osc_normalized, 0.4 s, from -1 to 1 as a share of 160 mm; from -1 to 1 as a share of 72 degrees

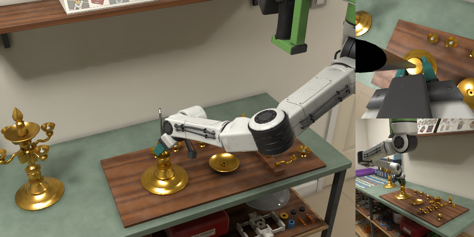R 656 506 157, 54 31 -78, 50 -87 0, 39. Base. Camera -475 847 1035, 79 -28 -54, -36 -93 -4

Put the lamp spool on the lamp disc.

[0.000, 0.000, 0.000, 0.001, -0.002, 0.000, -0.71, 0.000, 0.000, 0.000]
